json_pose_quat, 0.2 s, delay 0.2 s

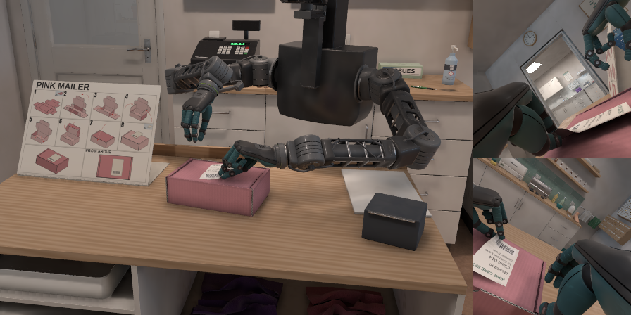R 621 -89 140, 25 4 -97, 95 15 26, 30, tips 15 24 124, 24 69 125, 6 69 125, -10 40 66. L 707 70 96, 46 -57 -68, -44 51 -73, 0, tips 16 -39 124, 17 -50 125, 6 -45 63, -11 -44 55. Base. Camera 1608 750 547, -77 -54 -34, -58 82 0
{"right": {"position": [0.621, -0.089, 0.140], "rotation": [0.086, 0.645, 0.753, 0.098], "gripper": 0.030, "thumb": [0.015, 0.024, 0.124], "index": [0.024, 0.069, 0.125], "middle": [0.006, 0.069, 0.125], "ring": [-0.010, 0.040, 0.066]}, "left": {"position": [0.707, 0.070, 0.096], "rotation": [0.126, -0.314, 0.861, -0.380], "gripper": 0.000, "thumb": [0.016, -0.039, 0.124], "index": [0.017, -0.050, 0.125], "middle": [0.006, -0.045, 0.063], "ring": [-0.011, -0.044, 0.055]}, "base": [0.000, 0.000, 0.000]}

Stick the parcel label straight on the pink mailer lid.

{"right": {"position": [0.637, -0.046, 0.135], "rotation": [0.051, 0.629, 0.774, 0.059], "index": [0.023, 0.069, 0.125], "middle": [0.006, 0.070, 0.125]}, "left": {"position": [0.708, 0.069, 0.096], "rotation": [0.118, -0.295, 0.868, -0.382], "thumb": [0.017, -0.046, 0.122], "index": [0.018, -0.042, 0.123]}}
